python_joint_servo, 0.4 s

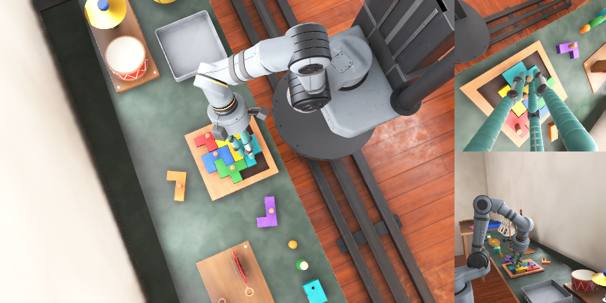R joints -17 33 3 125 5 83 -68, 424 124 48, -11 50 -86, -21 83 52, 21. Torso joints 506. Camera 555 321 1338, -6 -17 -98, -92 40 -1
arm.servo_j([-0.293, 0.577, 0.055, 2.187, 0.090, 1.447, -1.193])
arm.gripper.move(0.021)
torso.move(0.506)

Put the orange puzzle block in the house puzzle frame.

arm.servo_j([-0.287, 0.567, 0.036, 2.169, 0.072, 1.483, -1.187])
arm.gripper.move(0.024)
